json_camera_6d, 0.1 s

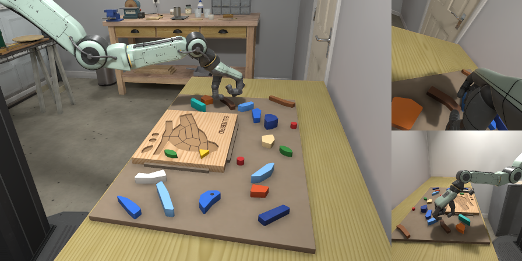R 126 -123 1195, 7 88 47, 94 -22 27, 19, tips 22 30 129, 23 83 131, 8 53 90, -14 48 79. Base. Camera 509, -4 -88 -47
{"arm": {"position": [0.126, -0.123, 1.195], "rotation": [-0.335, -0.423, 0.842, 0.939, -0.217, 0.265], "gripper": 0.019, "thumb": [0.022, 0.030, 0.129], "index": [0.023, 0.083, 0.131], "middle": [0.008, 0.053, 0.090], "ring": [-0.014, 0.048, 0.079]}, "base": [0.000, 0.000, 0.000]}

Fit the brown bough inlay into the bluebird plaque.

{"arm": {"position": [0.132, -0.131, 1.215], "rotation": [-0.394, -0.417, 0.819, 0.916, -0.248, 0.314], "gripper": 0.019, "thumb": [0.023, 0.030, 0.129], "index": [0.023, 0.083, 0.131], "middle": [0.008, 0.053, 0.089], "ring": [-0.014, 0.048, 0.079]}, "base": [0.000, 0.000, 0.000]}
